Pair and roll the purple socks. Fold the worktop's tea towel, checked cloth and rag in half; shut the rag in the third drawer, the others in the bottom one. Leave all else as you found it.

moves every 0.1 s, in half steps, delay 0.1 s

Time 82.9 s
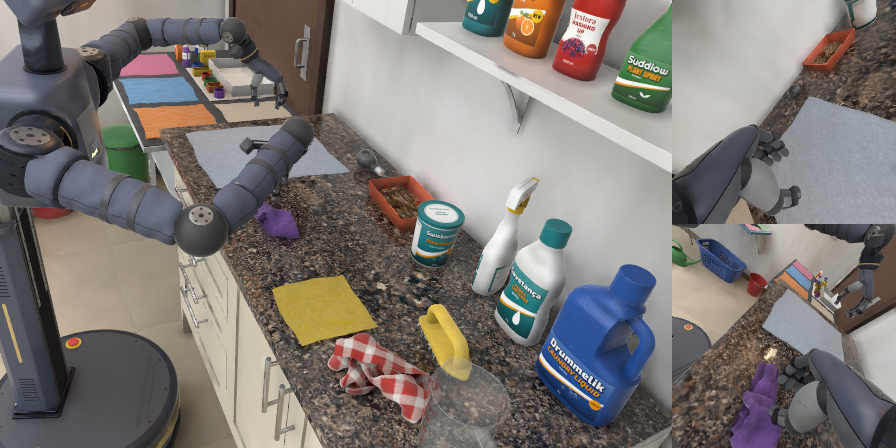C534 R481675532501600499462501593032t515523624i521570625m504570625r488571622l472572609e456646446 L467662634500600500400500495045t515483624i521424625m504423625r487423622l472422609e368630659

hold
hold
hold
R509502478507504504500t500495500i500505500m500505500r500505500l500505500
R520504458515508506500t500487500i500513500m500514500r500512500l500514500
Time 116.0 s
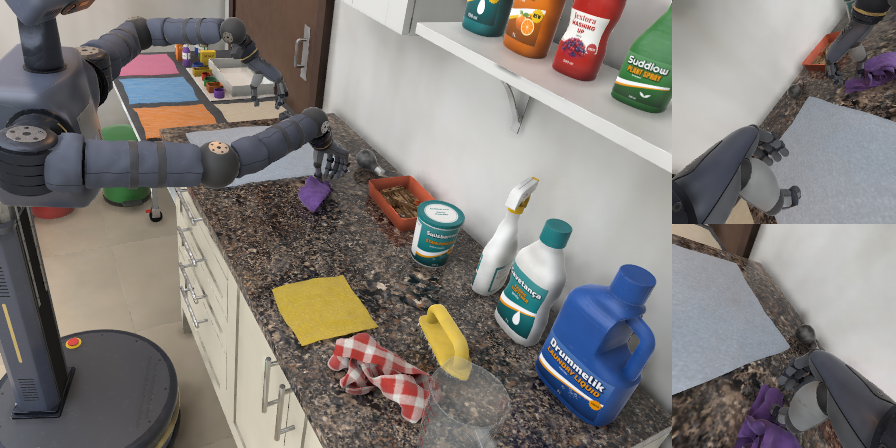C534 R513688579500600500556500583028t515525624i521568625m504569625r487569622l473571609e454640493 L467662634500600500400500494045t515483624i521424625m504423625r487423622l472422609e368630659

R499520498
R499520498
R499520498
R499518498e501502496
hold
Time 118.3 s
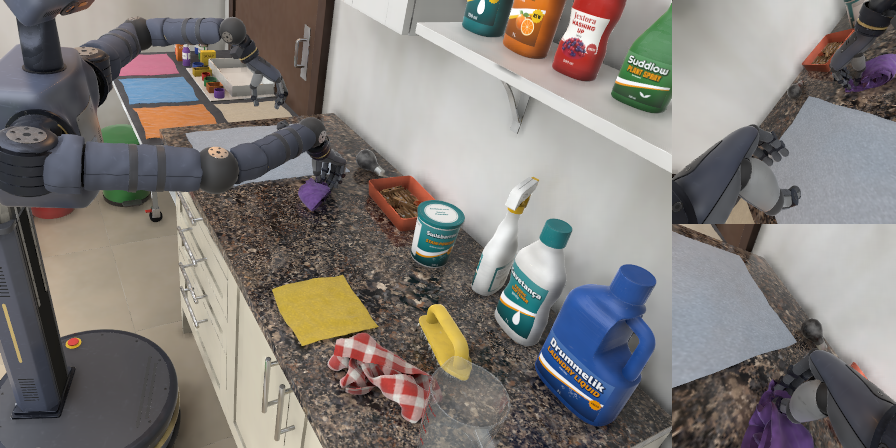C534 R512693578500600500556500583002t515536626i521553626m504552627r487547622l472550610e454642492 L466662634500600500400500494045t515483624i521424625m504423625r487423622l472422609e368630659

Rt502518494i499491497m500494497
Rt503532488i498486494m501491495
Rt505541480i498481491m501489494
hold
Rt506539480i499478490m502488494
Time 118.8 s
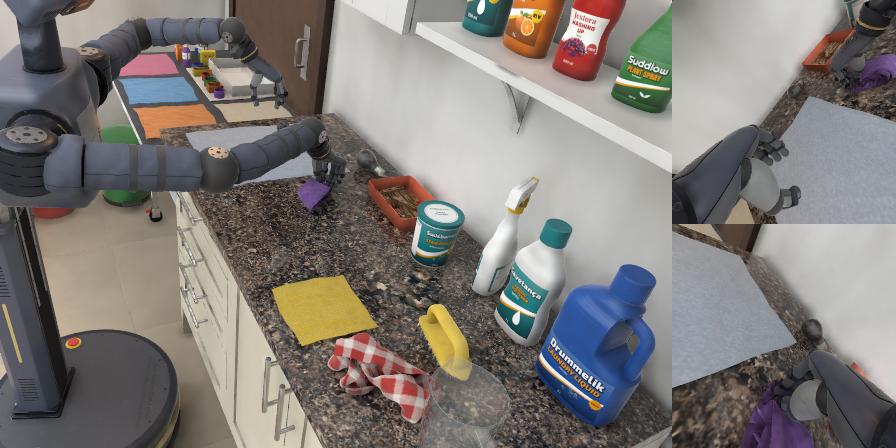C534 R512693578500600500556500583000t514538625i520552626m503550626r487547622l472549610e454642492 L466662634500600500400500494045t515483624i521424625m504423625r487423622l472422609e368630659

hold
hold
hold
R500494500
R500484500
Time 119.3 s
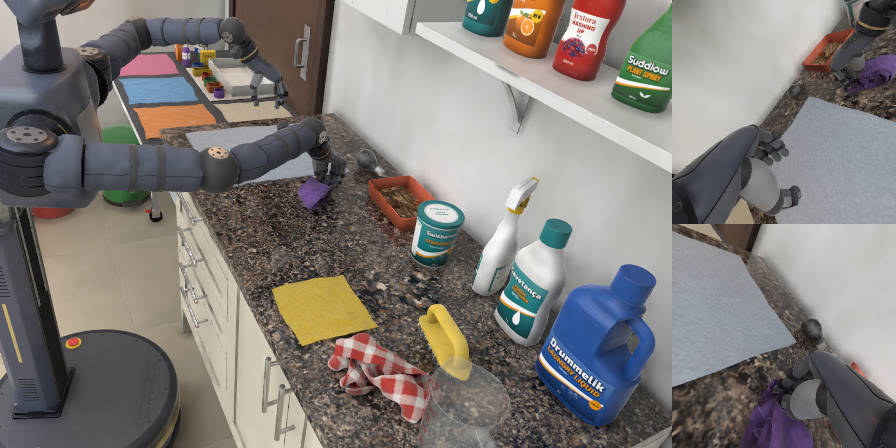C534 R512693578500600500556500583000t515540625i522552626m504550627r487547622l472549610e454642492 L467662634500600500400500494045t515483624i521424625m504423625r487423622l472422609e368630659

R500478500m501487493
R498476500
R499474498
R499474498
R500474498
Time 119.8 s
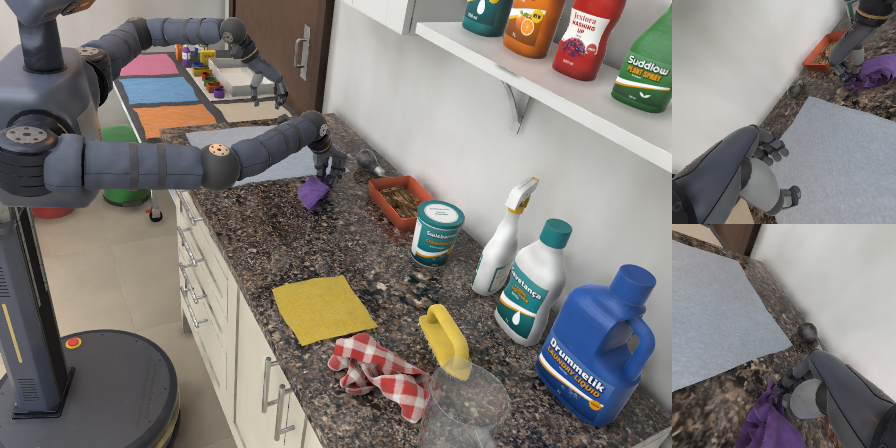C534 R512687578500600500556500583000t514542624i522552626m502549626r487547622l472549610e455638491 L467662634500600500400500494045t515483624i521424625m504423625r487423622l472422609e368630659

R500476500
R498476500
R498478500
R500486498
R500494498
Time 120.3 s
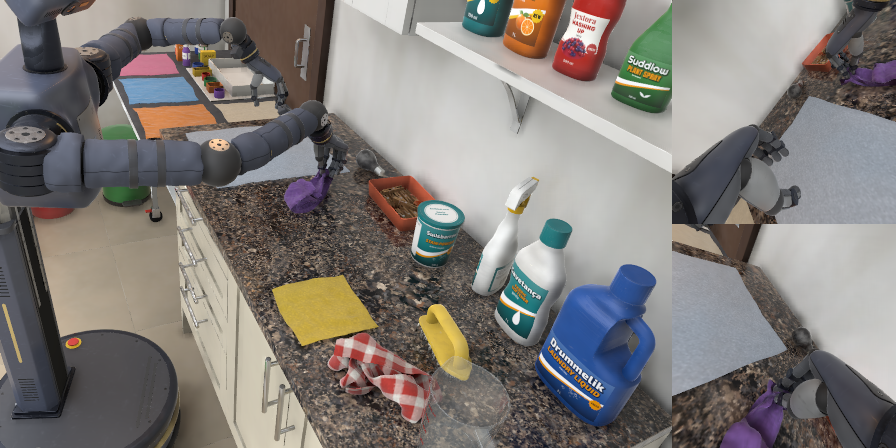C534 R512681578500600500556500583000t514542624i522552626m502549626r487547622l472549610e455636491 L467662634500600500400500494045t515483624i521424625m504423625r487423622l472422609e368630659

hold
hold
hold
hold
R494476488500496498500e507480477
R491450475500494498500e513462462
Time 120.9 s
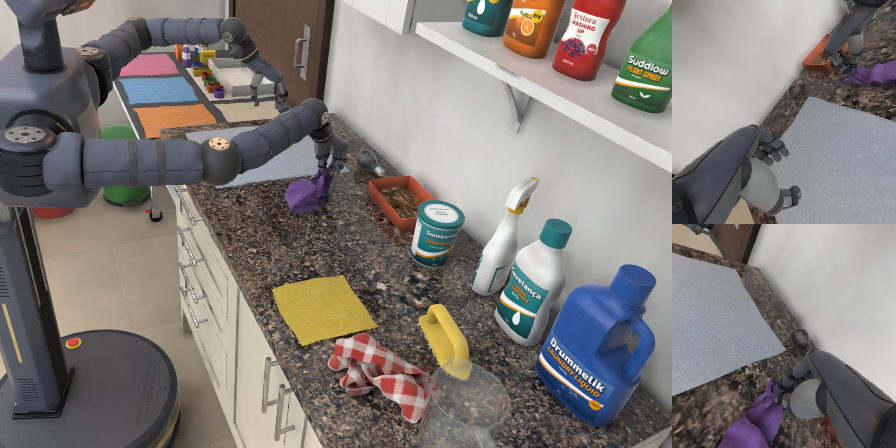C534 R512679577500600500555500584000t514542624i522552626m502549626r487547622l472549610e456634489 L467662634500600500400500494045t515483624i521424625m504423625r487423622l472422609e368630659

R491438467500494500500e510458459
R489440467500492502500
R491444467500492502500
R493440470500490500500
R491444467500490500500
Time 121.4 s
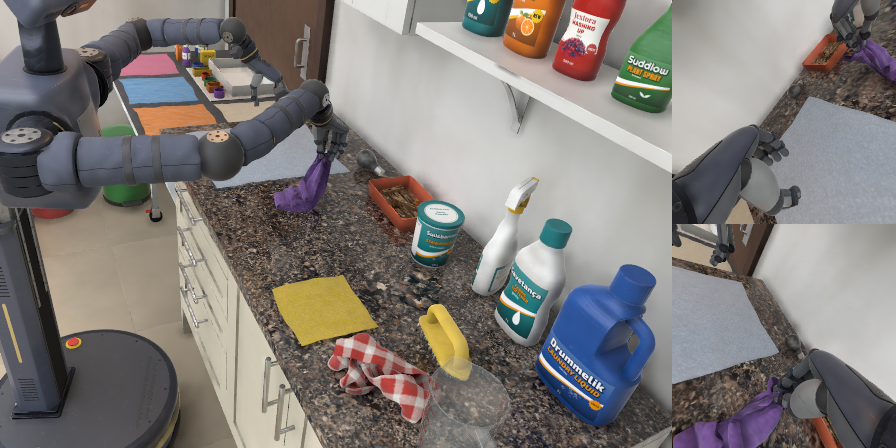C534 R510664569500600500550500587000t514542624i522552626m502549626r487547622l472549610e458627481 L467662634500600500400500494045t515483624i521424625m504423625r487423622l472422609e368630659

R490444465500490500500
R490444463500490502500
R490444463500488500500
R490448463500488500500e500474467
R490448463500488500500
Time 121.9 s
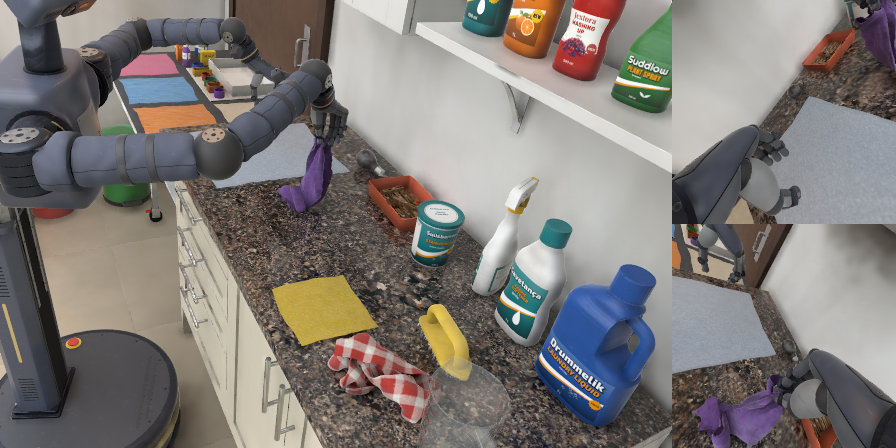C534 R507650560501600500541500591000t514542624i522552626m502549626r487547622l472549610e459621472 L467662634500600500400500495045t515483624i521424625m504423625r487423622l472422609e368630659

R491450461500486502500
R491450459500484502500
R491450459500484500500
R492450457500484500500
R492450457500484500500
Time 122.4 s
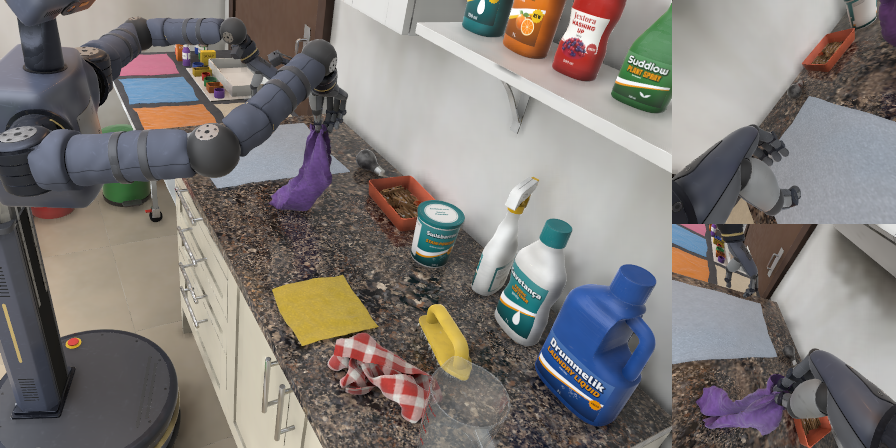C534 R504636549501600500528500596000t514542624i522552626m502549626r487547622l472549610e458616465 L467662634500600500400500494045t515483624i521424625m504423625r487423622l472422609e368630659

R492450457500482500500
R490454456500480502500
R491454453500480502500
R491452453500480500500
R491454453500478500500e493474488
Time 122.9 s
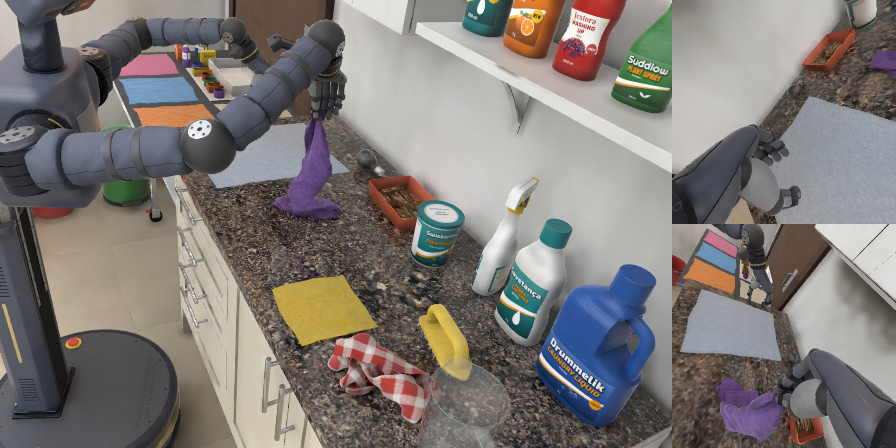C534 R502622536500600501509499600000t514543624i522552626m502549626r487547622l472549610e457611459 L467662634500600500400500494045t515483624i521424625m504423625r487423622l472422609e368630659

R491456451500478500500
R492456449500478500500
R490458448498476501500
R491460453498478501500
R494476472500486500500
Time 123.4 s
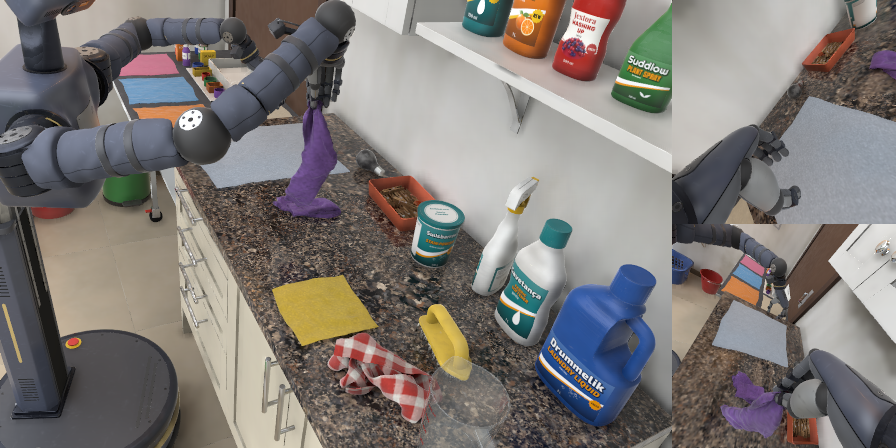C534 R499611523500600500490500599000t514543624i522552626m502549626r487547622l472549610e455606457 L467662634500600500400500494045t515483624i521424625m504423625r487423622l472422609e368630659

hold
hold
R500500500
hold
hold
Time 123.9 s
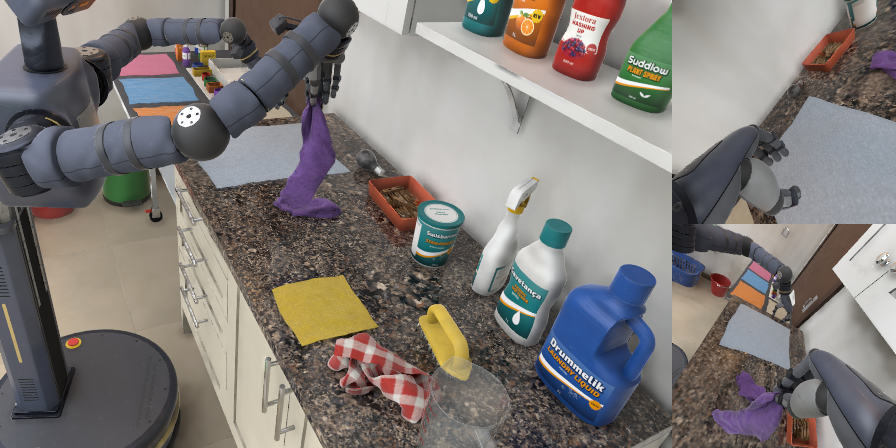C534 R499609521500600500486500599000t514543624i522552626m502549626r487547622l472549610e454604457 L467662634500600500400500494045t515483624i521424625m504423625r487423622l472422609e368630659

hold
hold
hold
hold
hold
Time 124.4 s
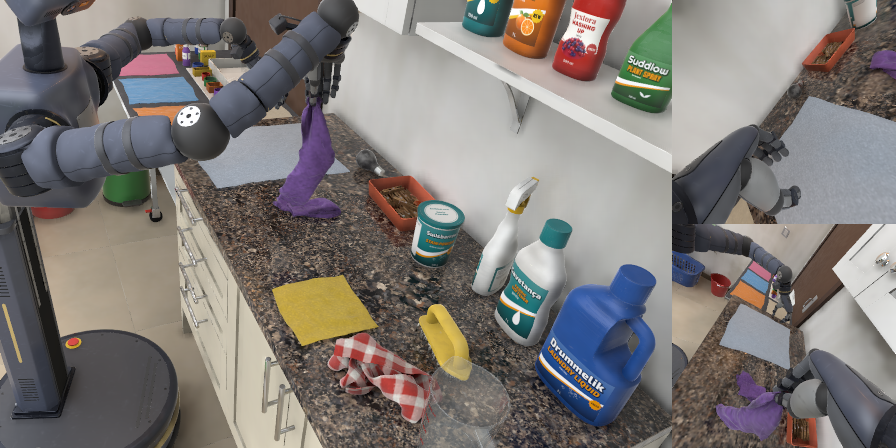C534 R499609521500600500486500599000t514543624i522552626m502549626r487547622l472549610e454604457 L467662634500600500400500494045t515483624i521424625m504423625r487423622l472422609e368630659

hold
hold
hold
hold
hold
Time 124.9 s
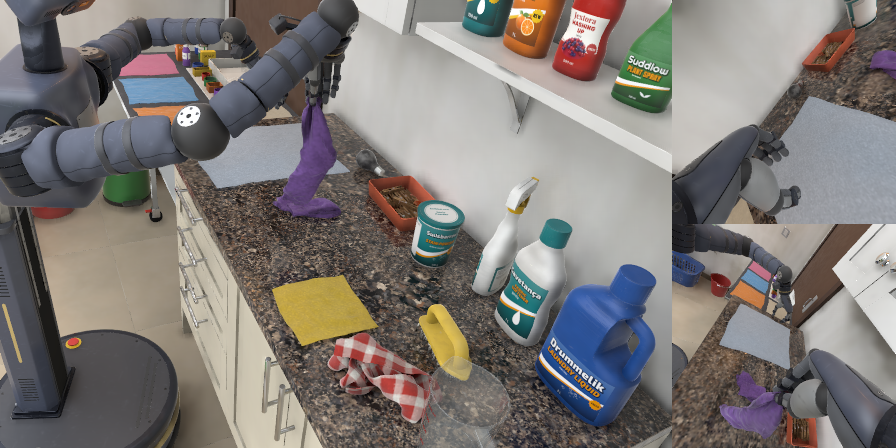C534 R499609521500600500486500599000t514543624i522552626m502549626r487547622l472549610e454604457 L467662634500600500400500494045t515483624i521424625m504423625r487423622l472422609e368630659

hold
hold
hold
hold
hold
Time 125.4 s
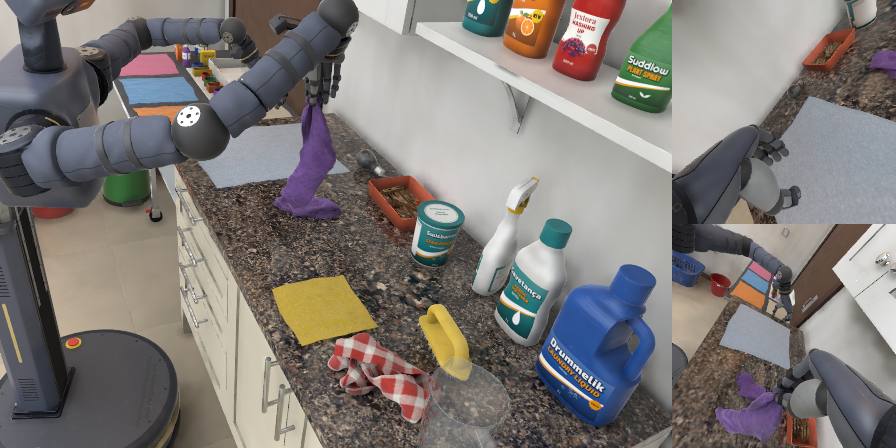C534 R499609521500600500486500599000t514543624i522552626m502549626r487547622l472549610e454604457 L467662634500600500400500494045t515483624i521424625m504423625r487423622l472422609e368630659

hold
hold
hold
hold
hold
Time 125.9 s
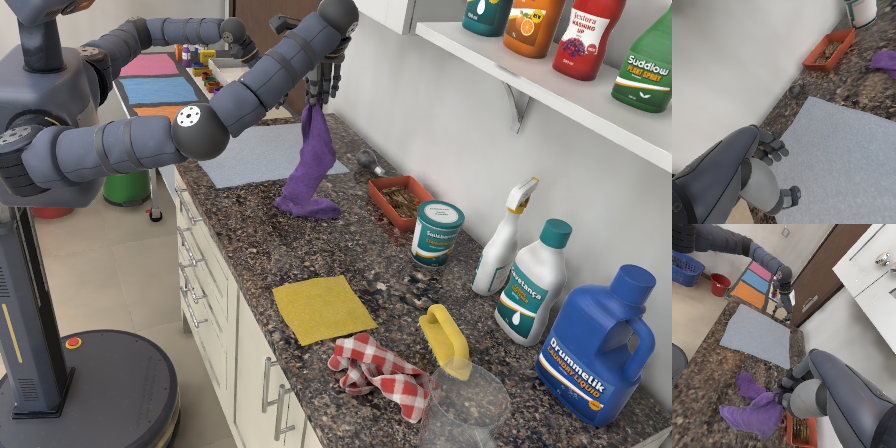C534 R499609521500600500486500599000t514543624i522552626m502549626r487547622l472549610e454604457 L467662634500600500400500494045t515483624i521424625m504423625r487423622l472422609e368630659

hold
hold
hold
hold
hold
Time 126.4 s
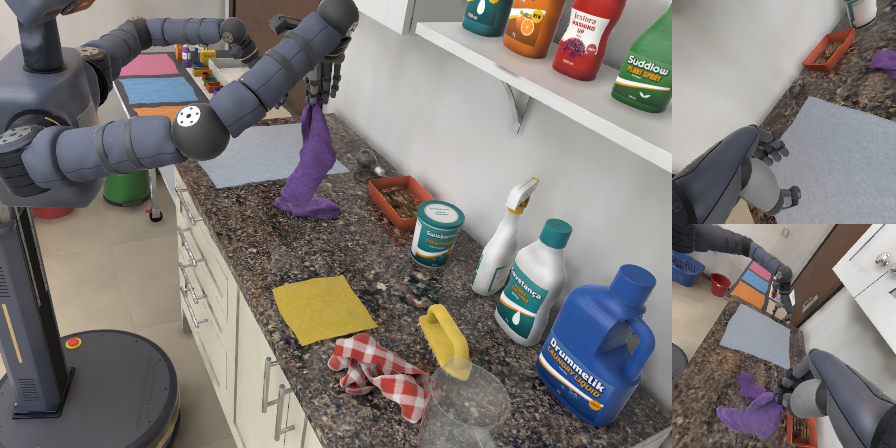C534 R499609521500600500486500599000t514543624i522552626m502549626r487547622l472549610e454604457 L467662634500600500400500494045t515483624i521424625m504423625r487423622l472422609e368630659

hold
hold
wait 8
R481508467500494500500
R465516432500488500500
R459522414500486500500e492532412
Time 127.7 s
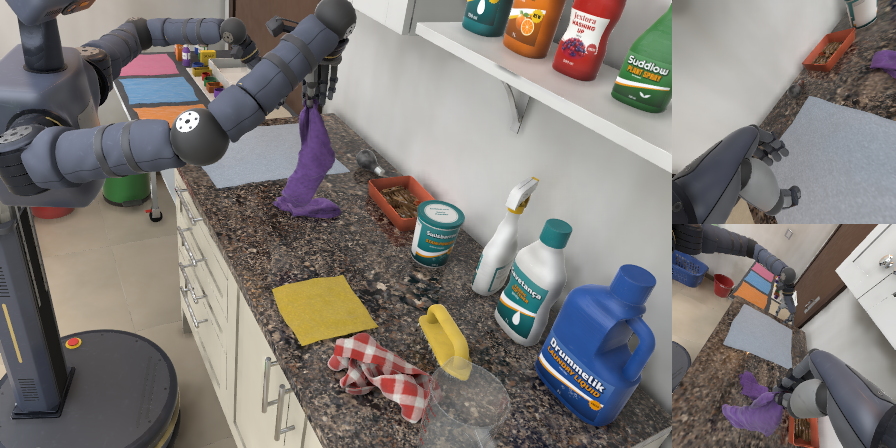C534 R496610517500600500483500599000t514543624i522552626m502549626r487547622l472549610e455605454 L467662635500600500400500494045t515483624i521424625m504423625r487423622l472422609e368630659

R460522419500486500500
R459526429500488502500
R461528437500490502500
R466530443500490502500
R467530447500492500500
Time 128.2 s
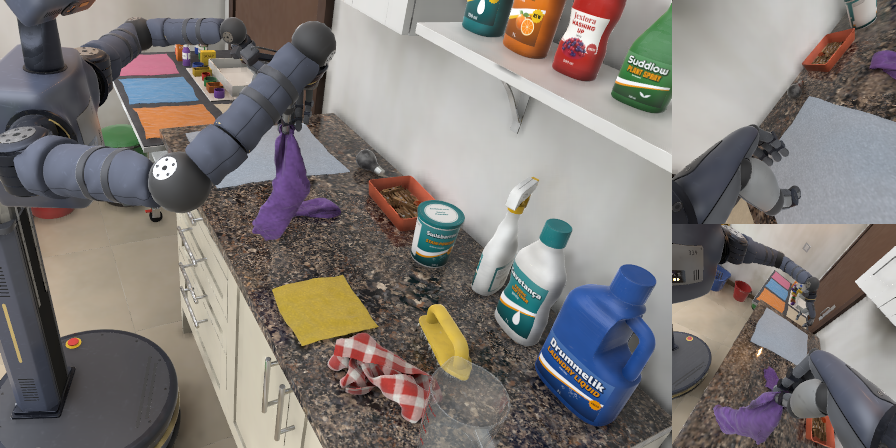C534 R485618496500600500471500596000t514543624i522552626m502549626r487547622l472549610e450616430 L467662634500600500400500494045t515483624i521424625m504423625r487423622l472422609e368630659

R470532452500494500500
R471534458500494502500
R472538463e474524453
R471542465500496500500
R472546469500496500500
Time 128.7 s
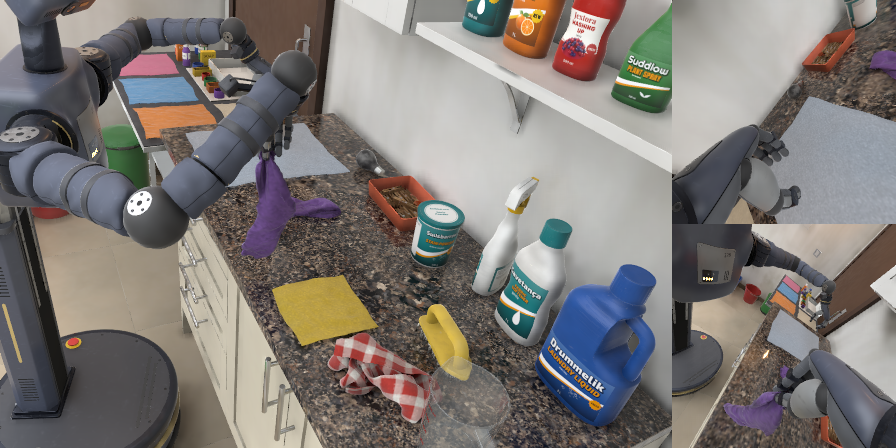C534 R478627486500600500468500595000t514543624i522552626m502549626r487547622l472549610e445622420 L467662634500600500400500495045t515483624i521424625m504423625r487423622l472422609e368630659

R476548472
R484546480
R490544489500498500500
R495542503
R497540514
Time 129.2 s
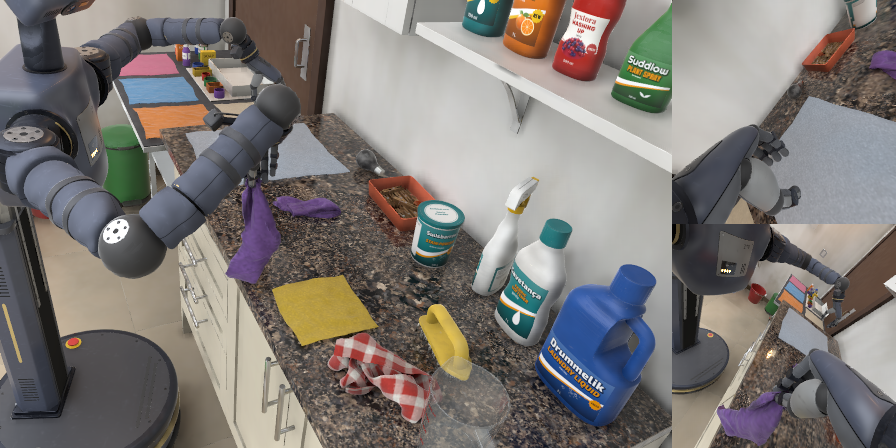C534 R473640481500600500465500594000t514543624i522552626m502549626r487547622l472549610e438631410 L467662634500600500400500494045t515483624i521424625m504423625r487423622l472422609e368630659

R496538526
R494538536
R492538543e506510508
R491538549
R490536551
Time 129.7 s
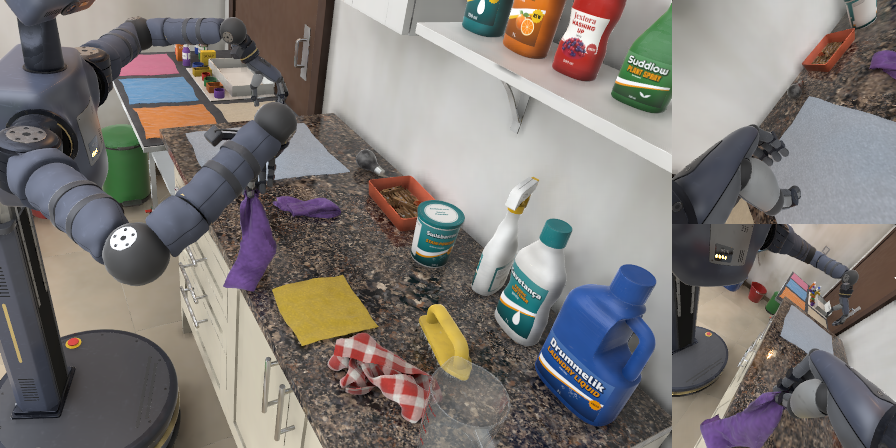C534 R472650491500600500465500594000t514543624i522552626m502549626r487547622l472549610e440634412 L467662634500600500400500494045t515483624i521424625m504423625r487423622l472422609e368630659

R490536553
R490536553
R490536551
R491534547
R492534543
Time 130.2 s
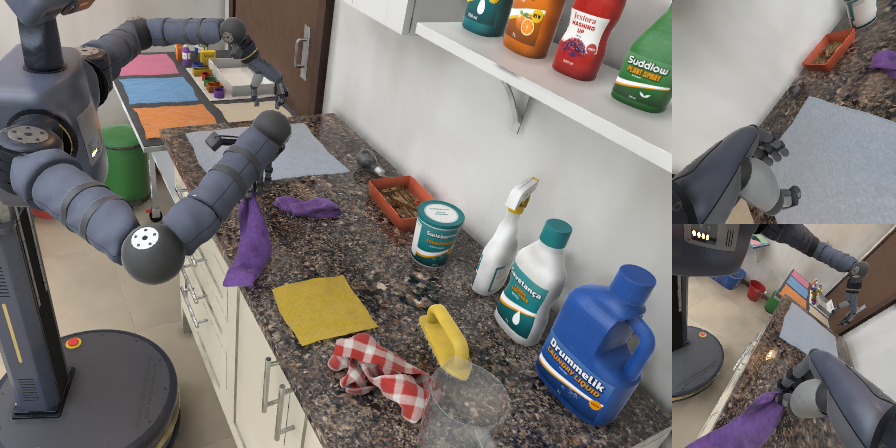C534 R469660504500600500465500594000t514543624i522552626m502549626r487547622l472549610e445639419 L467662634500600500400500494045t515483624i521424625m504423625r487423622l472422609e368630659

R493534539
R493534539
R493534539e511512521
R493534539e510510519
R493534537e511512523
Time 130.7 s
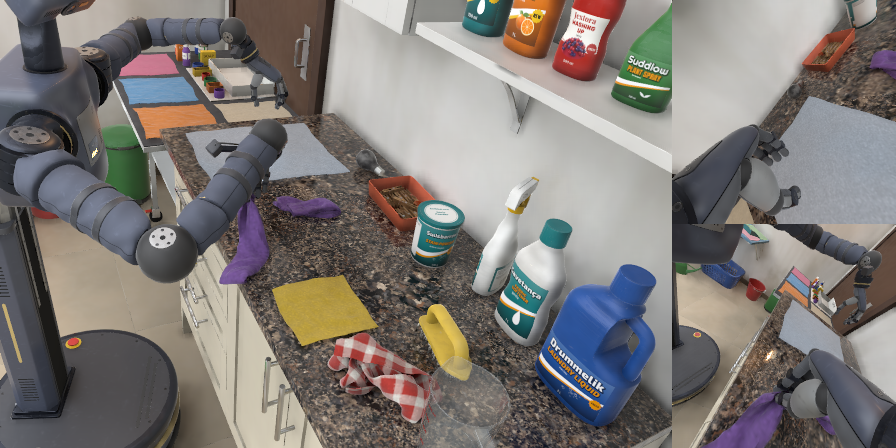C534 R467669514500600500465500594000t514543624i522552626m502549626r487547622l472549610e447642423 L467662634500600500400500494045t515483624i521424625m504423625r487423622l472422609e368630659

R493534537e510512521
R493532537e509516523
R491532537e510516527
R492530535
R494528534
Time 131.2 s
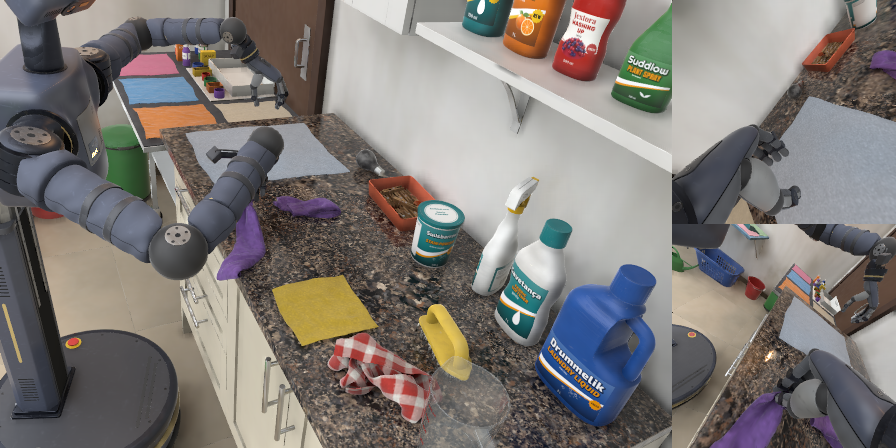C534 R465678525500600500465500594000t514543624i522552626m502549626r487547622l472549610e451647431 L467662634500600500400500494045t515483624i521424625m504423625r487423622l472422609e368630659

R494526534
R492524533
R495522532
R495522530
R496522528
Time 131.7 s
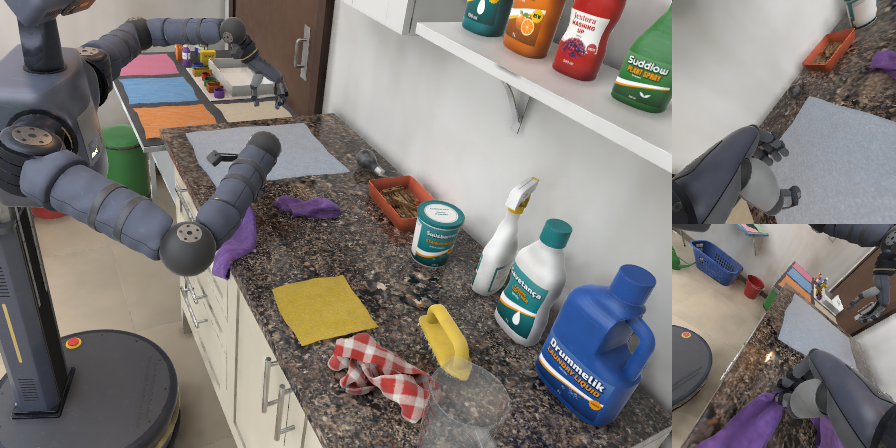C534 R464684533500600500465500594000t514543624i522552626m502549626r487547622l472549610e452650437 L467662634500600500400500494045t515483624i521424625m504423625r487423622l472422609e368630659

R494520527
R494518527
R494518527
R494516525
R496514524
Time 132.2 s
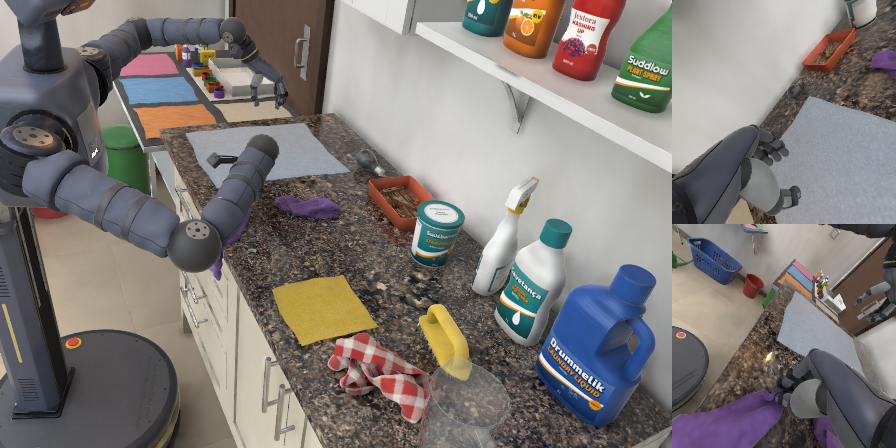C534 R462690541500600500465500594000t514543624i522552626m502549626r487547622l472549610e454653444 L467662634500600500400500494045t515483624i521424625m504423625r487423622l472422609e368630659

R497508514
hold
hold
hold
hold
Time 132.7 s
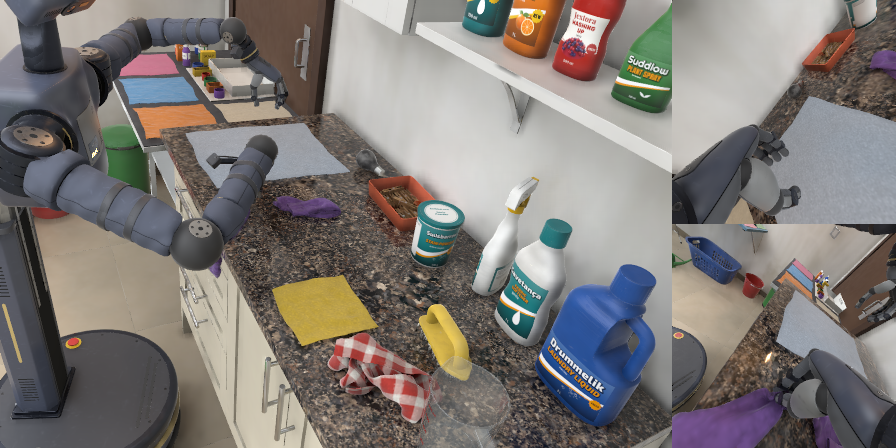C534 R462691543500600500465500594000t514543624i522552626m501549626r487547622l472549610e454654446 L467662634500600500400500494045t515483624i521424625m504423625r487423622l472422609e368630659

hold
hold
hold
hold
hold
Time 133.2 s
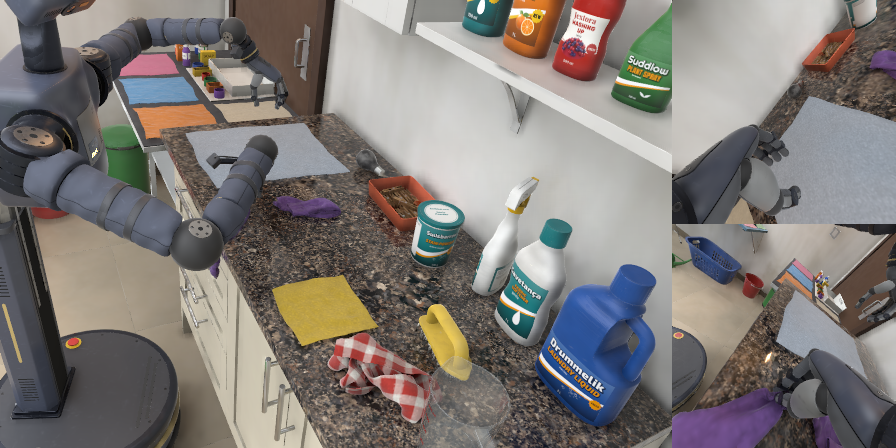C534 R462691543500600500465500594000t514543624i522552626m502549626r487547622l472549610e454654446 L467662634500600500400500494045t515483624i521424625m504423625r487423622l472422609e368630659

hold
R507470489500502500500
R511438478e505464481
R513424472500502500500
R511428472500502500500
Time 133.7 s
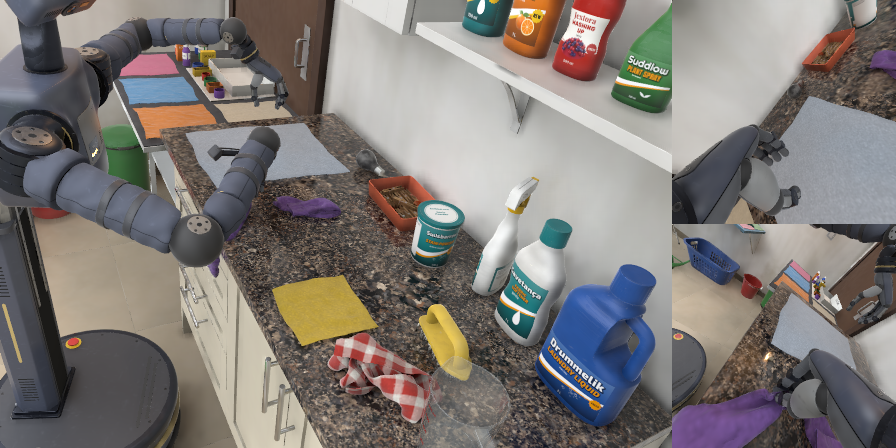C534 R464683540500600500466500594000t514543624i522552626m502549626r487547622l472549610e454650444 L467662634500600500400500494045t515483624i521424625m504423625r487423622l472422609e368630659

R513430470
R514432468500502502500
R516434467
R515436464500502500500
R515438462e496466481
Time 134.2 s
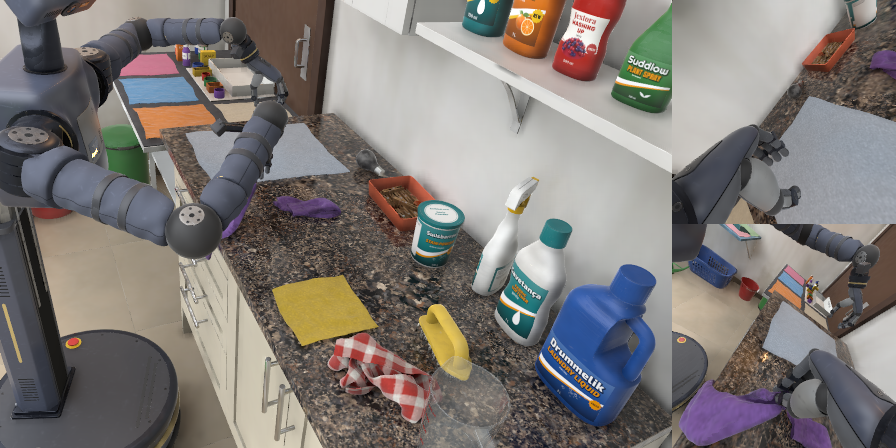C534 R468663531500600500468500595000t514543624i522552626m502549626r487547622l472549610e454640438 L467662634500600500400500494045t515483624i521424625m504423625r487423622l472422609e368630659

R515438460e495464478
R517440461
R518442459
R518444457
R517444455
